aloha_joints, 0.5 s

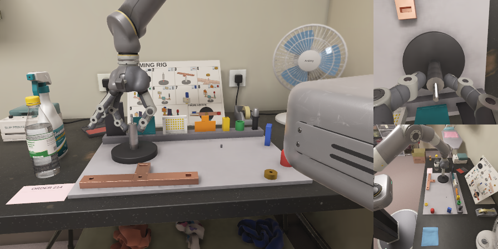R joints -3 54 25 79 -40 59 -42, 685 215 108, 2 3 -100, 51 86 4, 26, tips 0 -27 176, 30 111 167, 0 22 178, -30 113 167. Torso joints 752. Camera -33 357 330, 87 -39 -30, -42 -91 -2
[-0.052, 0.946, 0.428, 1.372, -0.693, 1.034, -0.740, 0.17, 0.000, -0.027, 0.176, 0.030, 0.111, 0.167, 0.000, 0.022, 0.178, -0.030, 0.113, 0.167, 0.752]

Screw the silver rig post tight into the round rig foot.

[-0.027, 0.955, 0.466, 1.369, -0.729, 1.052, -0.941, 0.04, 0.000, -0.010, 0.170, 0.030, 0.116, 0.164, 0.000, -0.005, 0.167, -0.030, 0.116, 0.164, 0.752]
